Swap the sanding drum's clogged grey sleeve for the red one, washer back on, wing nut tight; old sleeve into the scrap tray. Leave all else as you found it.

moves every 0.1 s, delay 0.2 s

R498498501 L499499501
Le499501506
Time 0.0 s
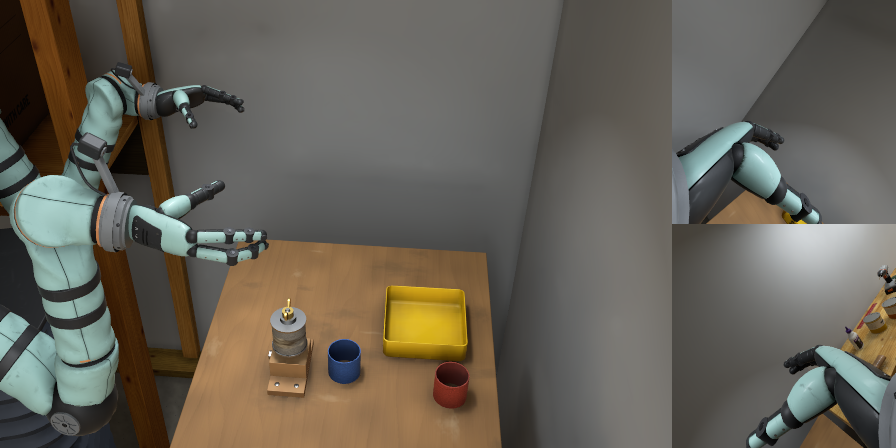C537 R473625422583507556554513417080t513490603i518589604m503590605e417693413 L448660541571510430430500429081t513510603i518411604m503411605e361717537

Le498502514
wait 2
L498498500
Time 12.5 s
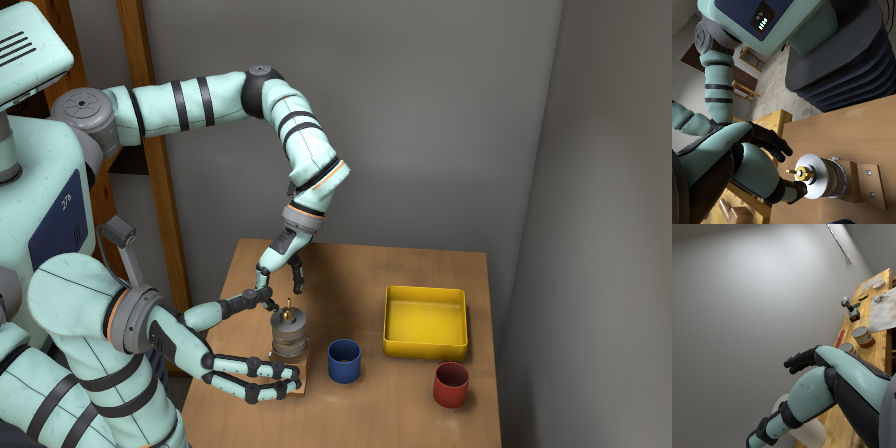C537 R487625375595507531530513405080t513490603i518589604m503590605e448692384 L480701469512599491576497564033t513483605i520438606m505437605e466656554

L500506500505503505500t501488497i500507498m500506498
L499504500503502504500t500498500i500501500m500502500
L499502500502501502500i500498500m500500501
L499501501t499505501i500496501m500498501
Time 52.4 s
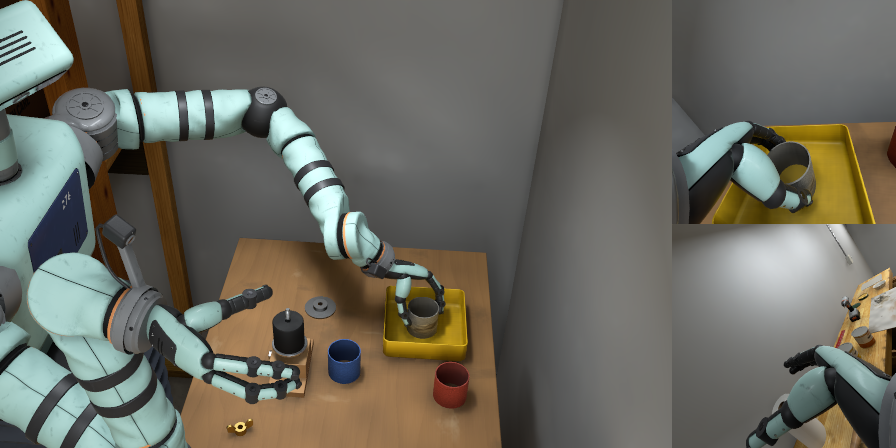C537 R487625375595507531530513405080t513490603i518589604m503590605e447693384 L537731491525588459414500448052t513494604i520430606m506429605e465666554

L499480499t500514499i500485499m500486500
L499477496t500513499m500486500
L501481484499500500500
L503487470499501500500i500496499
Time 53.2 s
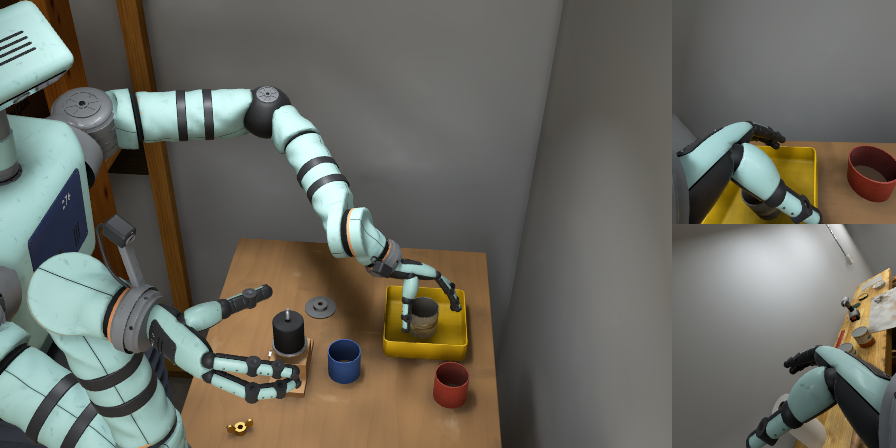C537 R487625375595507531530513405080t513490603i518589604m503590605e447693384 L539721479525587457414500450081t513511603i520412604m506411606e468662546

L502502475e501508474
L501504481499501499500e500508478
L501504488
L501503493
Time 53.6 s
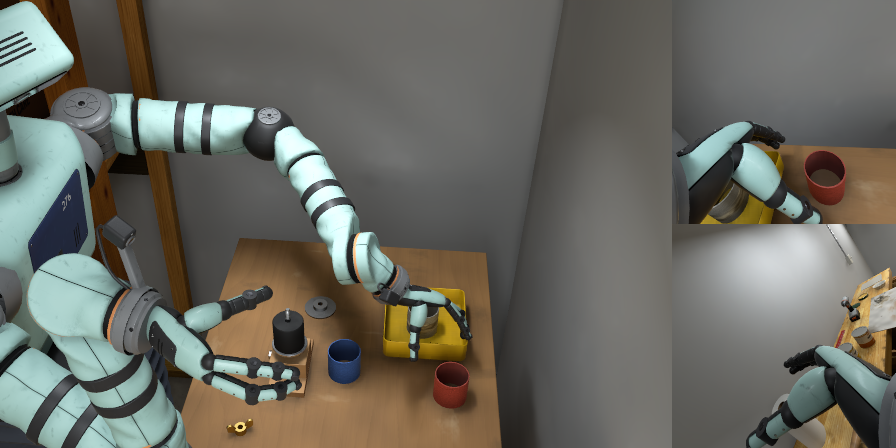C537 R487625375595507531530513405080t513490603i518589604m503590605e448692384 L541722463524586456413499451081t513511603i520411604m506410606e470664532

hold
hold
hold
hold
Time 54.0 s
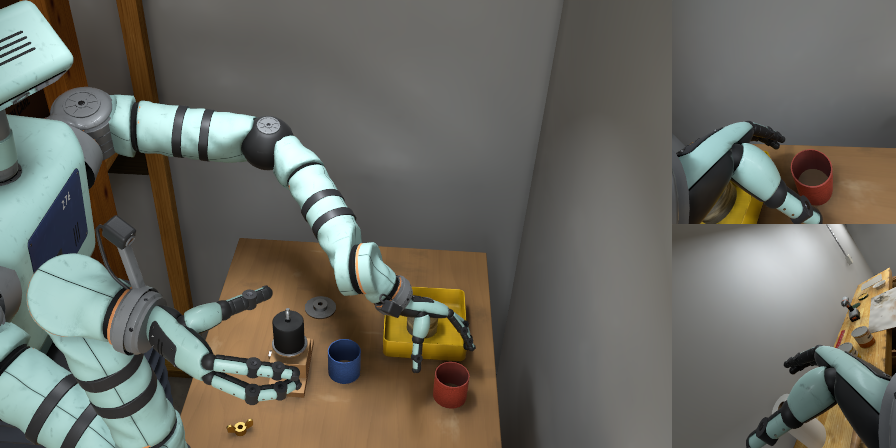C537 R487625375595507531530513405080t513490603i518589604m503590605e447693384 L542724460525586455413500451081t513511603i520411604m506410606e470666528

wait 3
L502507496t499496501i500502501m500501500
L505515490t499490501i500509501m500507499
L505516488m500512499
L504514490t500492501m500510500
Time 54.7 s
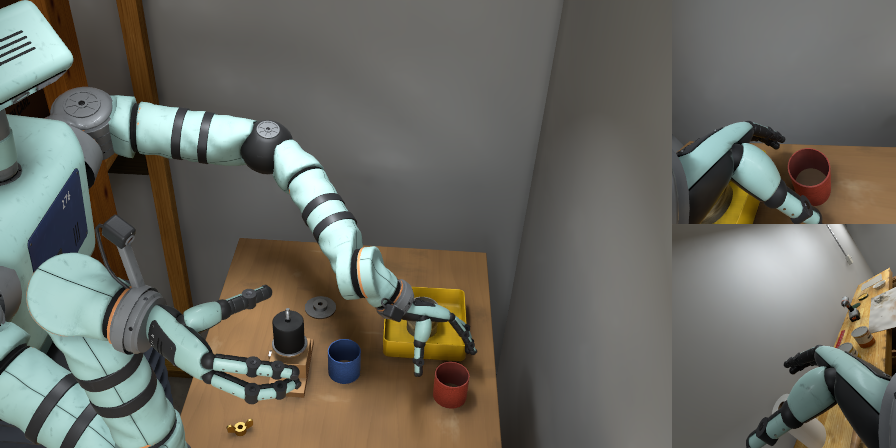C537 R487625375595507531530513405080t513490603i518589604m503590605e447693384 L542725459525586455413500451081t513510603i520411604m506411606e470667526

L502509494t500496500i500504500
L500504497t500495500
Lt500491500i500504500m500503500
L499499501t500499500i500501500m500501500
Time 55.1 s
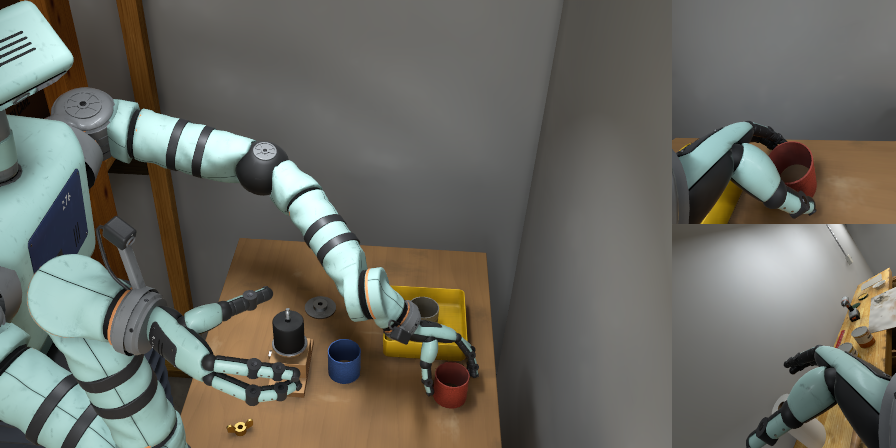C537 R487625375595507531530513405080t513490603i518589604m503590605e447693384 L545732454524586455413499451066t513500604i520421605m506422605e468673518

Lt500502500
Li500499500m500499500
Lt500497500i500503500m500503500
Lt500495500i500505500m500505500
hold
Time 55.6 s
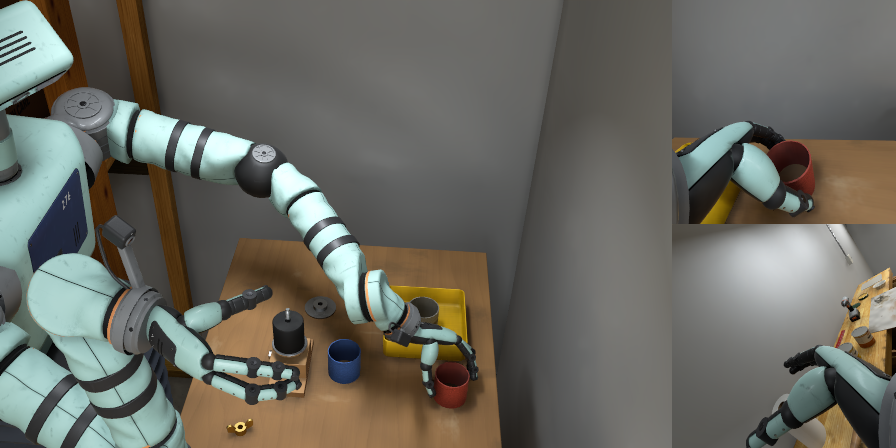C537 R487625375595507531530513405080t513490603i518589604m503590605e447693384 L545732454525586455413500451062t512498604i520423605m506423605e468673517

Lt500495500i500505500m500505500
Lt500495500i500505500m500505500
Li500505500m500505500
Lt500501500i500501500m499500500
Lt500496500i500501500m500501500
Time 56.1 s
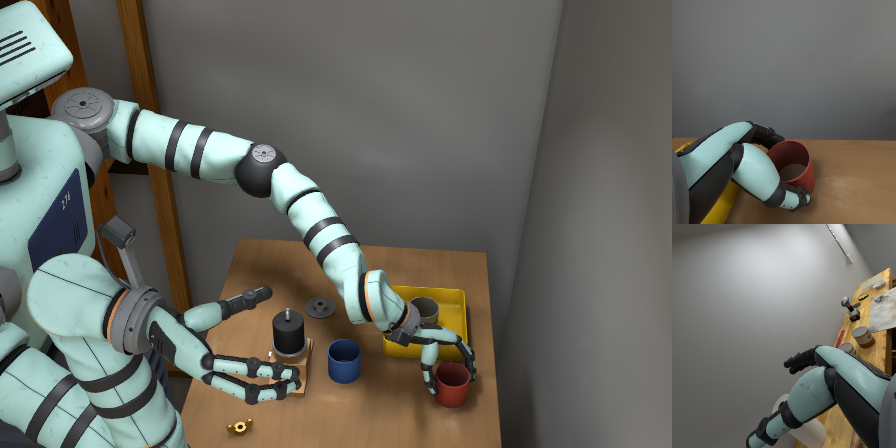C537 R487625375595507531530513405080t513490603i518589604m503590605e447693384 L545732454525586455413500451050t513492604i520430605m506429605e468673517

Lt501491500i499503500m500503499
Lt501487499i499505500m500505499
L498497502
L498492502i500506500m500506499
L498486501500501499500t500489499
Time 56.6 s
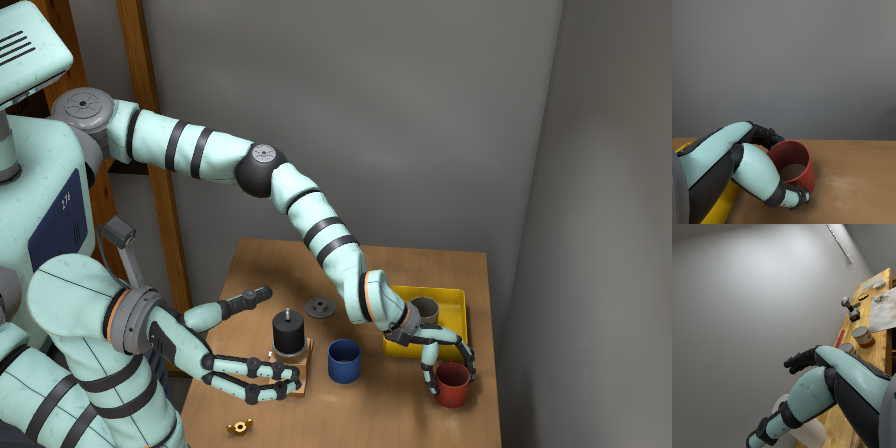C537 R487625375595507531530513405080t513490603i518589604m503590605e447693384 L545732454525586455413500451048t513491605i520431605m505430605e468673517

L495478502500503500500
L491471503500506501500e505480517
L482466506501509500500
L473464507501510500500
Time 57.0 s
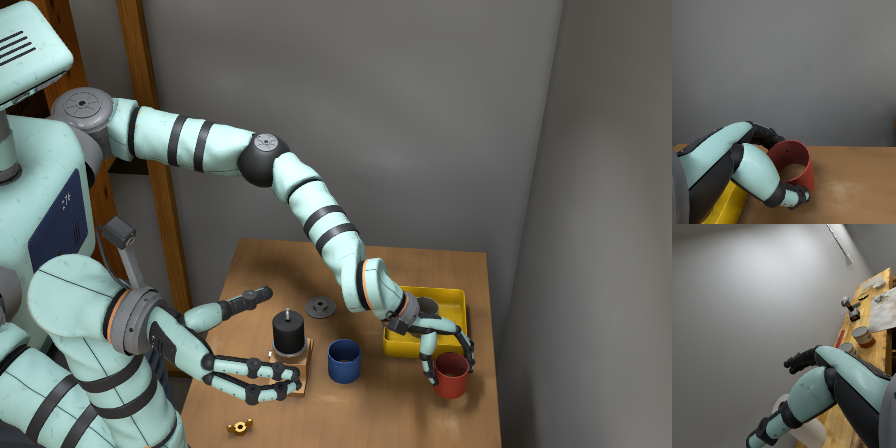C537 R487625375595507531530513405080t513490603i518589604m503590605e447693384 L544725454523586455411500454047t513490604i520431606m505430605e469670520

L466465509501511501500
L461468510501511501500
L458472511500511501500e496478532
L456475511500512502500e494478530
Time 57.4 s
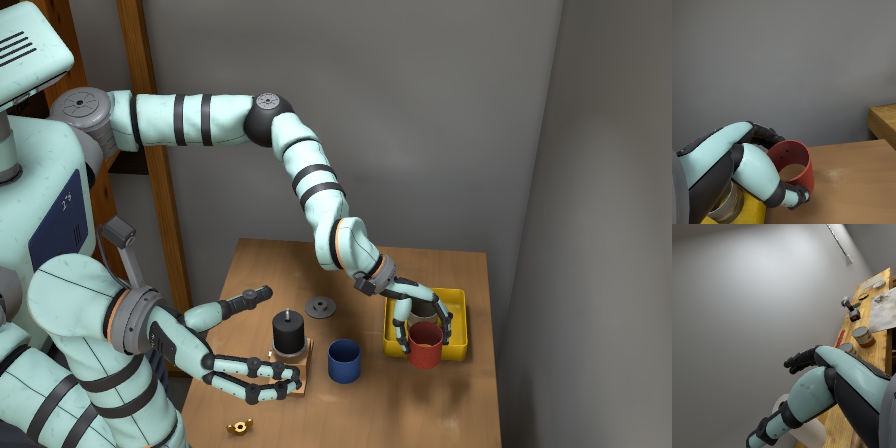C537 R487625375595507531530513406080t513490603i518589604m503590605e448692384 L531711457517587453405501468047t513490604i520431606m505430605e470659534

L455477511500512502500e492481530
L455479512500512501500e491485527
L454482512500512501500e489485528
L453484511500512501500
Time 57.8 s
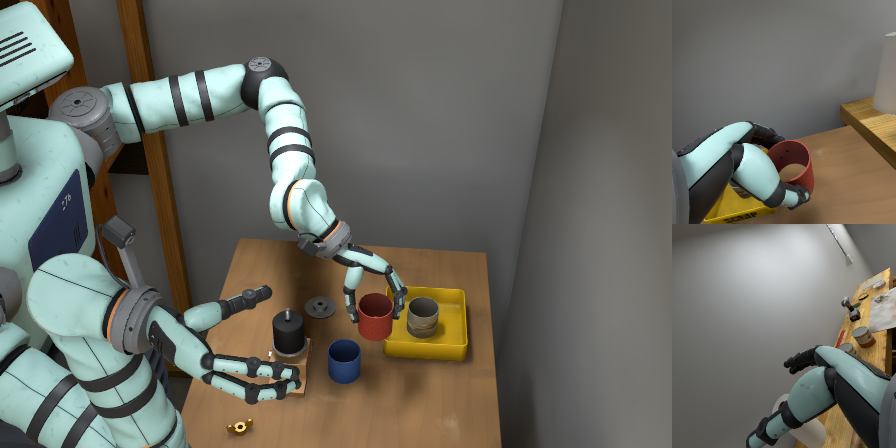C537 R487625375595507531530513406080t513490603i518589604m503590605e448693384 L512700461508587451401501485047t513490604i520431606m505430605e467650549

L453488511499511501500
L455492511499510501500
L461498509499509501500
L469505507499508501500
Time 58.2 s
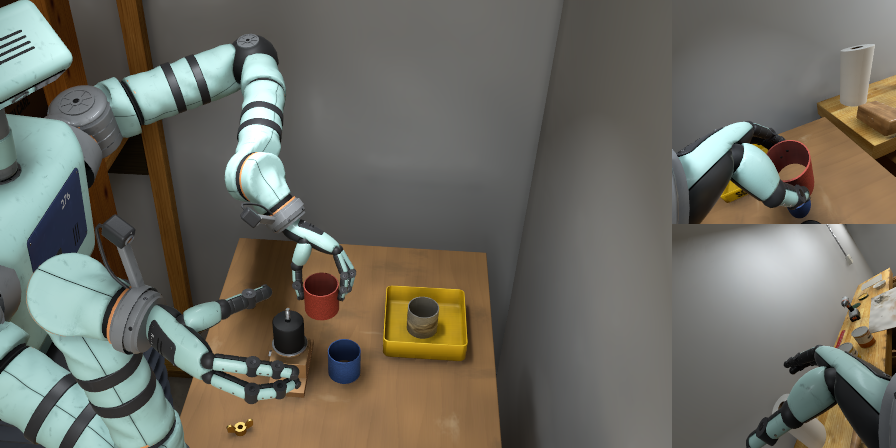C537 R487625375595507531530513405080t513490603i518589604m503590605e447693384 L491695466500586449400501502047t513490604i520431606m505430605e462644560

L481512505500506501500
L492517502500503501500
L498514500
L499508500
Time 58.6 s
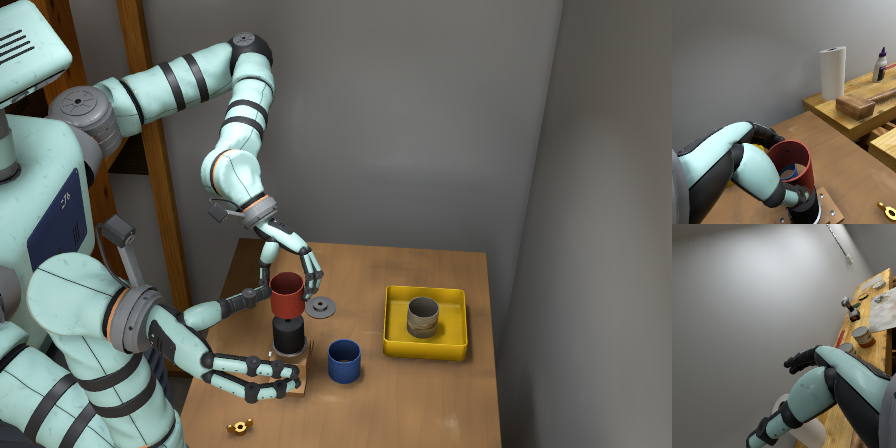C537 R487625375595507531530513405080t513490603i518589604m503590605e447693384 L481697468495586449401501511047t513490604i520431606m505430605e459646567

L498503500
L498500500
hold
hold
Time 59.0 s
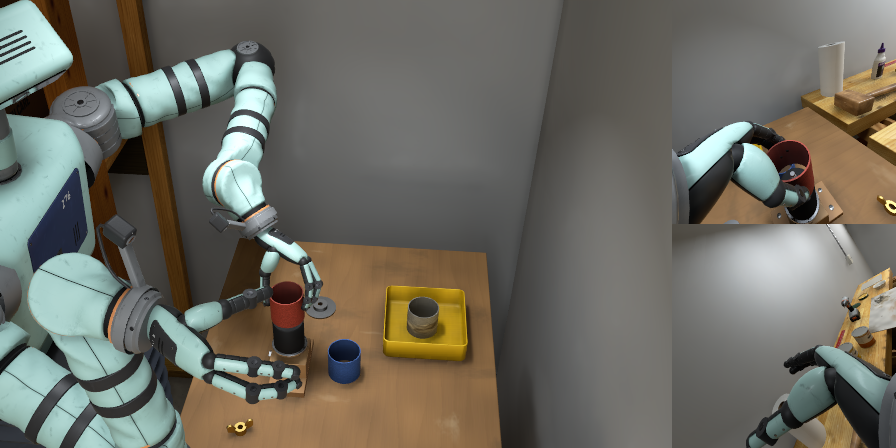C537 R487625375595507531530513405080t513490603i518589604m503590605e447693384 L480702468494586449401500512047t513490604i520431606m505430605e459650567

hold
hold
L499499500
hold
L499499500
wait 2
L500499500500500501500
L500501499
L500503499
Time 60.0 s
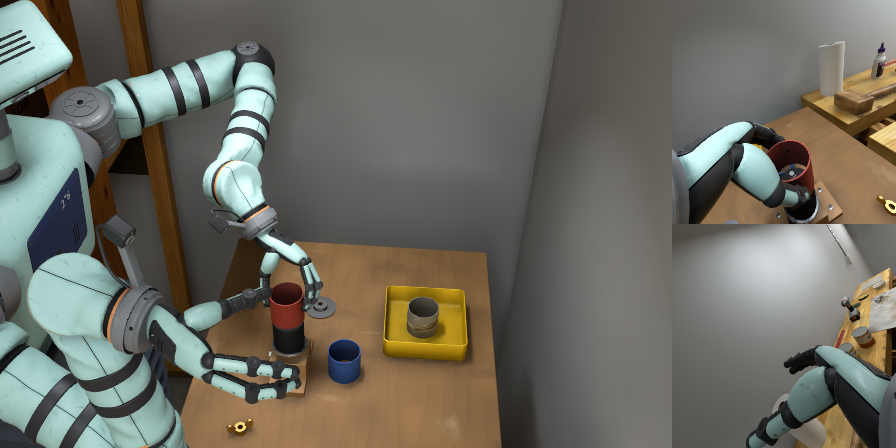C537 R487625375595507531530513405080t513490603i518589604m503590605e447693384 L480702468494586449401500512047t513490604i520431606m505430605e460650566

L499504500
L498506500
L499508500
L499510501
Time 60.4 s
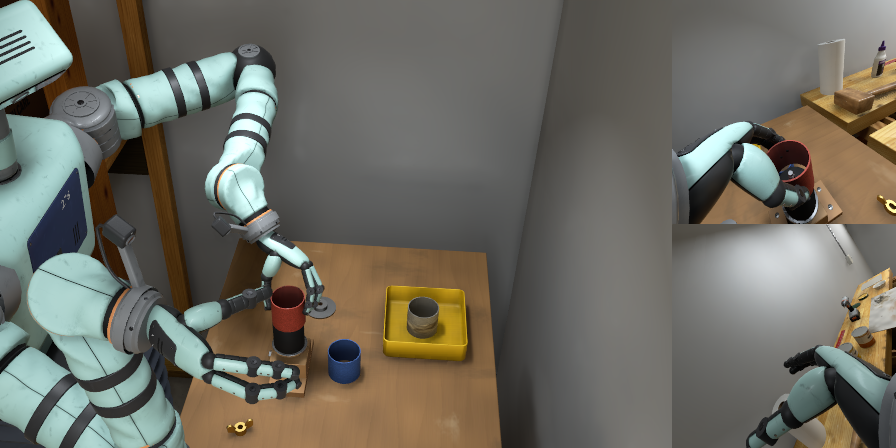C537 R487625375595507531530513405080t513490603i518589604m503590605e447693384 L481704468493586449401499512047t513490604i520431606m505430605e460652566

L499513500e502509499
L499516500e502510498
L499517500
L499514500
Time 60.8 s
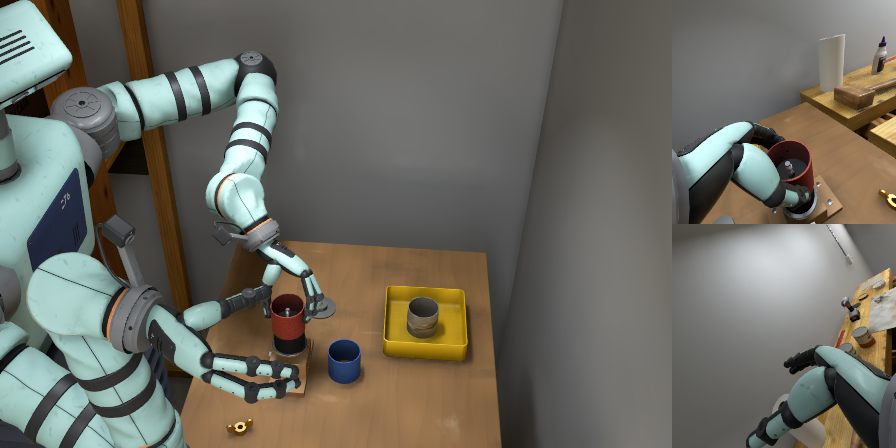C537 R487625375595507531530513405080t513490603i518589604m503590605e447693384 L481709468493586449401499512047t513491604i521431606m505430605e460655566

L499511500
L499508500
L499504501
hold
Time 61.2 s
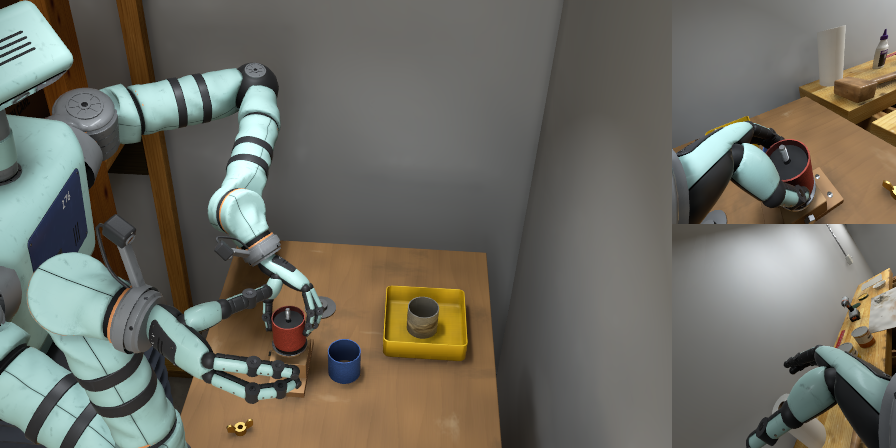C537 R487625375595507531530513405080t513490603i518589604m503590605e447693384 L481716468493586449401499512047t513491604i521432606m505430605e461660565

L499499500
L499499500
hold
Lt500491500i499504500m500504500
L499498500t500497500i500501500m500501500
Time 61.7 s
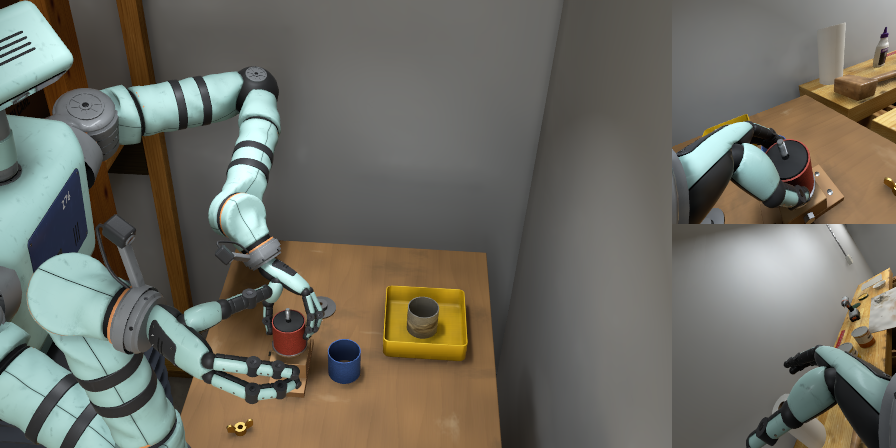C537 R487625375595507531530513405080t513490603i518589604m503590605e447693384 L481717468493586449401499512048t512491605i520431606m505430605e461662565

Lt500501500i500499500m500499500
Lt500501500i500499500m500499500
Lt500502500i500498500m500498500
Lt500502500i500497500m500498500
Lt500506500i500494500m500494500
L499493500t500510500i500489500m500489500
L499487501t500513499i499489500m500487500
L499481501i499491500
L499478502501501500500i499494500
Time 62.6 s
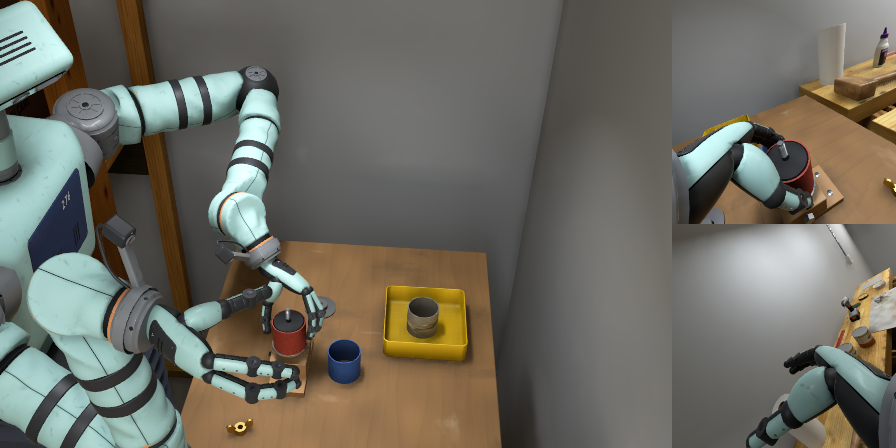C537 R487625375595507531530513405080t513490603i518589604m503590605e447693384 L481716468493586449401499512061t512498605i521424606m505423605e461661565

L503486512505503498500t500502500
L507496523508505496500
L509506530511507495500e489488516
L510513534513508494500e489490515
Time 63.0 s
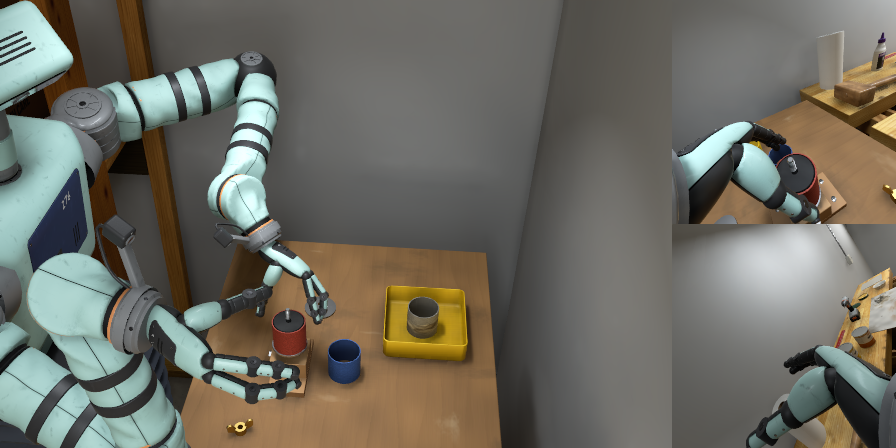C537 R487625375595507531530513405080t513490603i518589604m503590605e447693384 L481709470493587452401500514080t512507604i520414606m505414605e459654567

L511516534514508495500
L511518533514508495500
L510518531513508496500
L509518529513508497500
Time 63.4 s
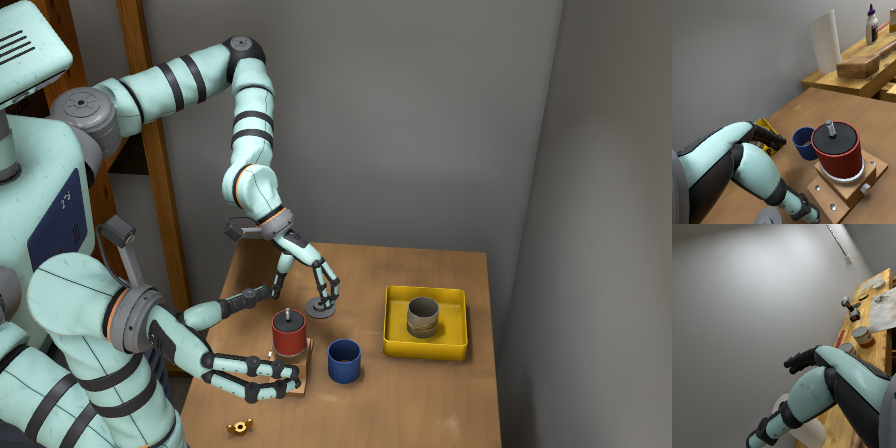C537 R487625376595507531530513405080t513490603i518589604m503590605e447693384 L486715485496595470404504526080t512507604i520415606m505414605e454650574

L508517525512507497500
L506515521510506497500
L504513515508505498500
L503511511506504499500
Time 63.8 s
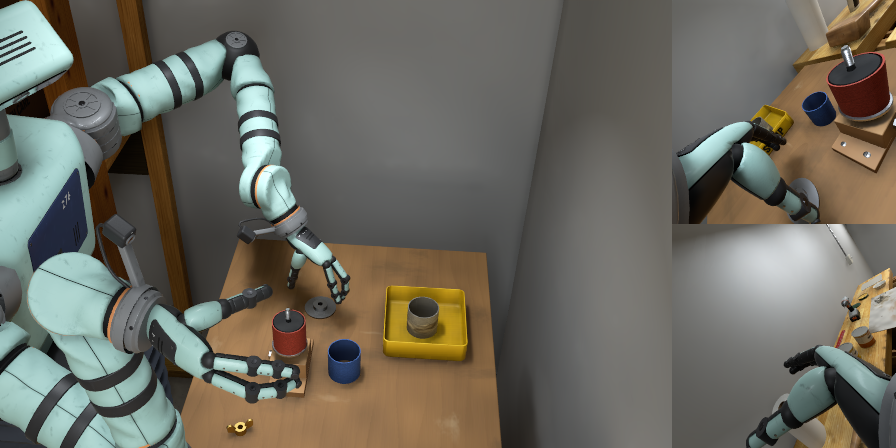C537 R487625375595507531530513405080t513490603i518589604m503590605e447693384 L491724498499599489408503538080t512507604i520415606m505414605e451650578

L501509507504502499500
L500506503503501499500
hold
L499499500
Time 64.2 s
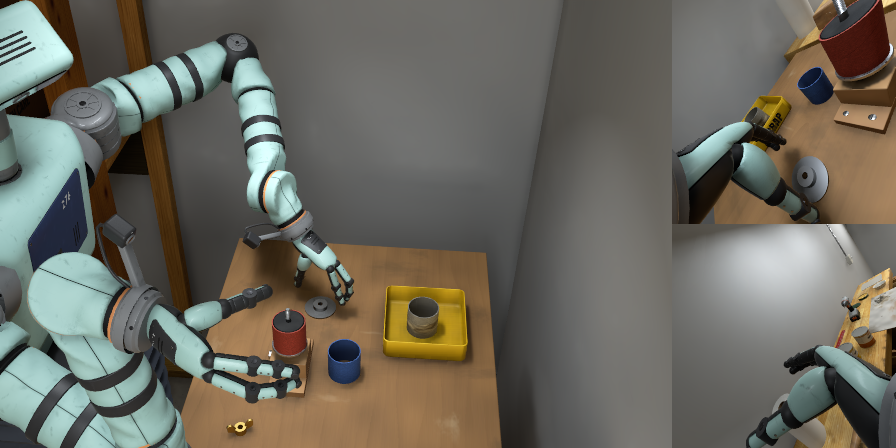C537 R487625375595507531530513405080t513490603i518589604m503590605e447693384 L492730504500600498410501544080t512507604i520415606m505414605e451652579

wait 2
Lm500501500
Lt500501500i498498499m499512499
Lt501502500i496497499m499533489
Lt500503499i494496498m499545470
Lm500537460
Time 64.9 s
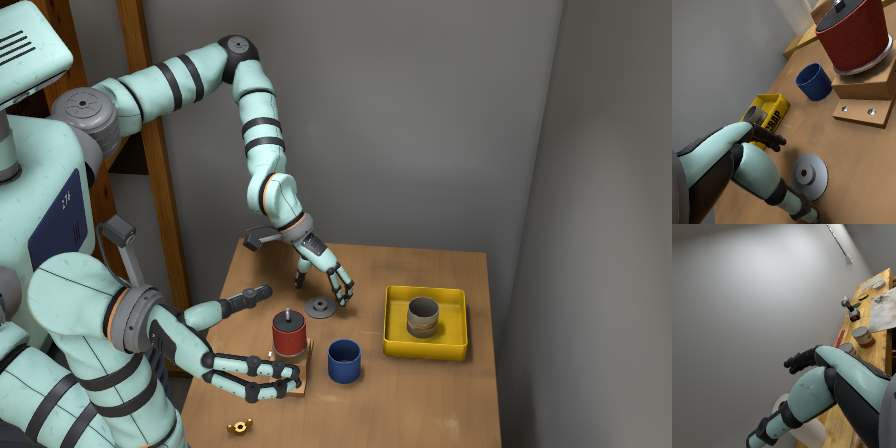C537 R487625375595507531530513405080t513490603i518589604m503590605e447693384 L492730504500600500410500545077t512508604i519415606m505420605e451652578

Lm501519468
Lt500501500m501505483
hold
hold
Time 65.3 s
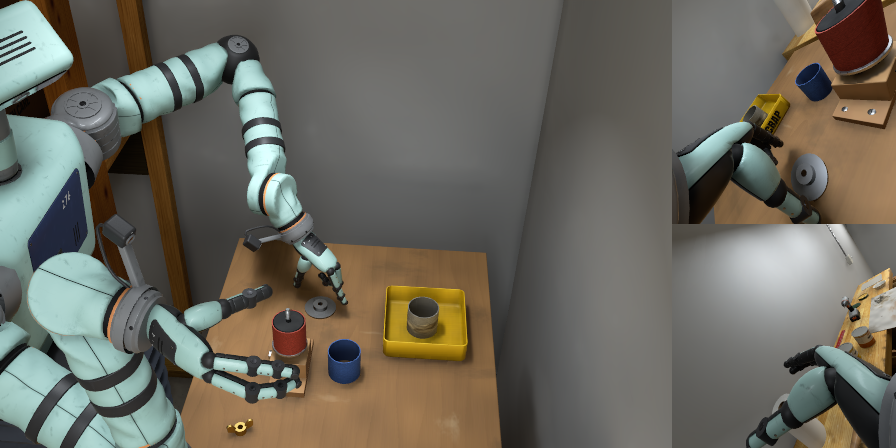C537 R487625375595507531530513405080t513490603i518589604m503590605e447693384 L492730504500600500410500545059t512510603i513414605m505463566e451652578

L499499500i499501500
L498503500t500494502i499506499
L498506500t500491500i499511491
L498507500t500488495
L498506500t500488490i500509487
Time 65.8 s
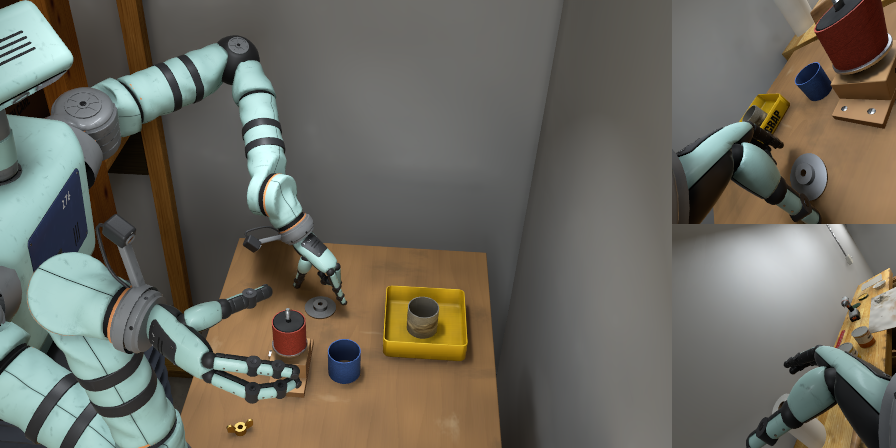C537 R487625375595507531530513405080t513490603i518589604m503590605e447693384 L492731504500600500410500545057t512510603i513417606m505463563e451653578

L499503500t500489487i501509492e503500496
L499502500t500489490i501510495e503498496
L498503500t501489494i501503498e502501498
L499503500t500494498i500504500e501504499
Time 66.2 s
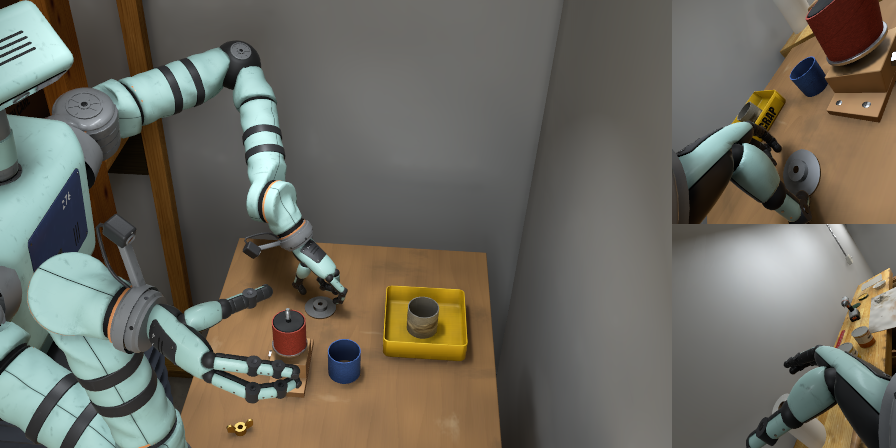C537 R487625376595507531530513405080t513490603i518589604m503590605e447693384 L492734504500600500410500545035t513494596i513431593m505463563e452654577

L499504500i500502500e501505499
L499504501i500501500e501505499
L499505500t500497499i500503499m500500498
L499504500t501498500i500501500m500500499
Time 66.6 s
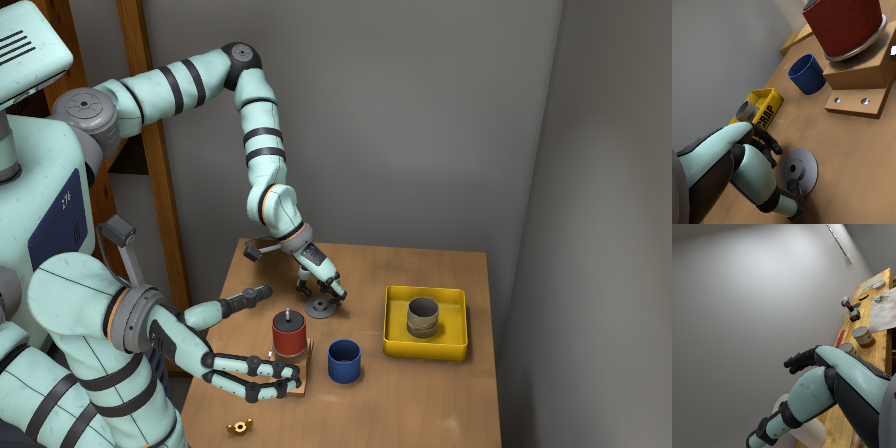C537 R487625375595507531530513405080t513490603i518589604m503590605e447692384 L492736504500600500410500545023t513485591i513436591m505463563e452655577

L499504500t500499499i500503499
L499504500t501500500i500500501m500500501
L499503500i500499500
L499502500
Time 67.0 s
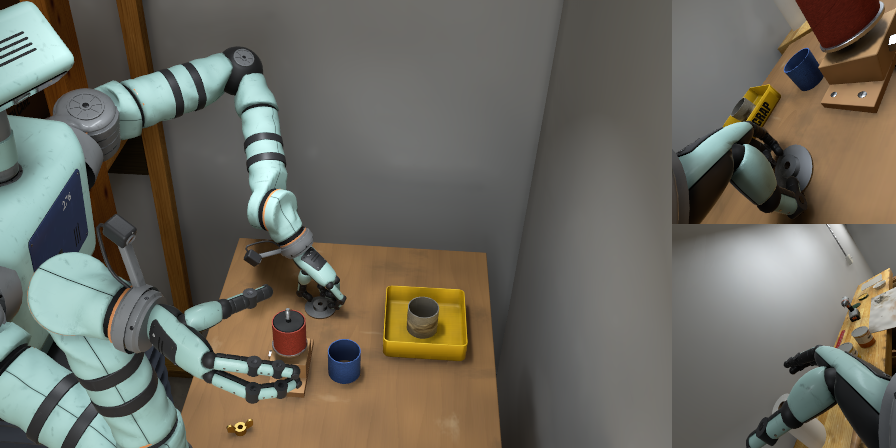C537 R487625375595507531530513405080t513490603i518589604m503590605e448692384 L492739504500600500410500545020t513483591i514439591m505463562e453658577

hold
Li500499501
L499500500
hold
Lt500497500i500502501
Lt500495500i500504501
L499499500
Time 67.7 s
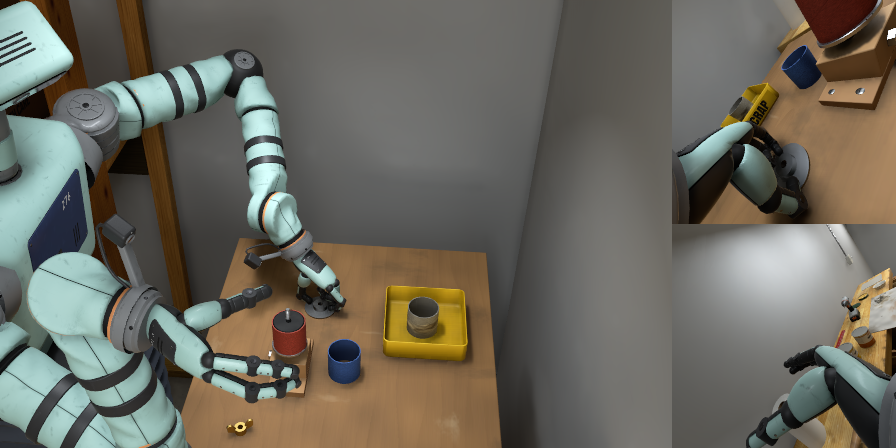C537 R487625375595507531530513405080t513490603i518589604m503590605e448693384 L492740504500600500410501544020t514483590i514439591m505463562e453659577

Li500504500
L498501501t500500501i501505500
Lt500503500
L499500500
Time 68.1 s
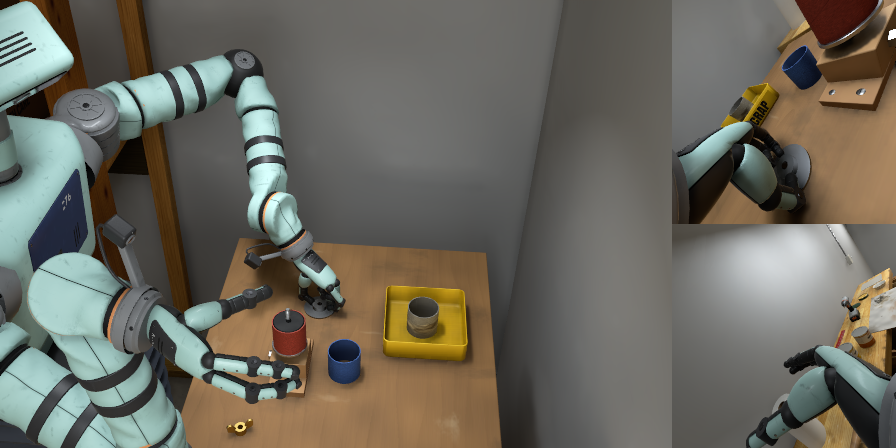C537 R487625375595507531530513405080t513490603i518589604m503590605e448693384 L492740504501600500410501544014t514479590i514442591m505463562e453659577

L499500500t500499500i500501500
Lt500494499i500503499m500500498
Lt501490497i501506497m500500497
hold
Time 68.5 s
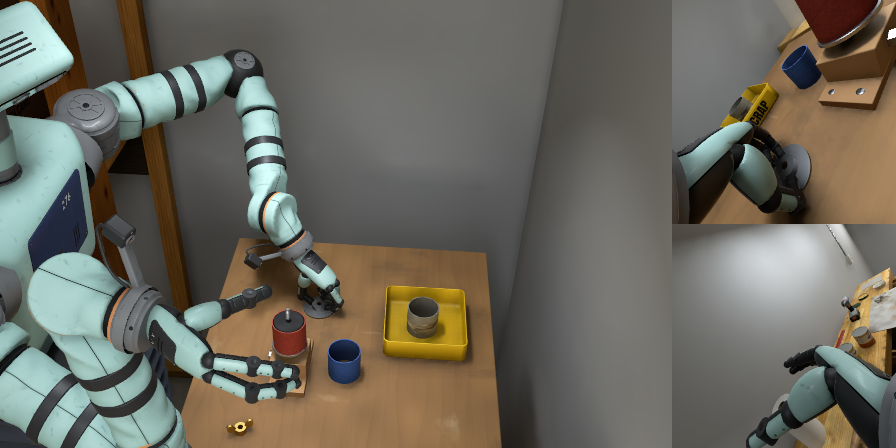C537 R487625375595507531530513405080t513490603i518589604m503590605e448693384 L492740504500600500410500545013t514480590i515445591m505463562e453659577

L499499500t501491497i501508497m500500497
L499494500i501509497m500500497
L499487500
L499478499m500500497
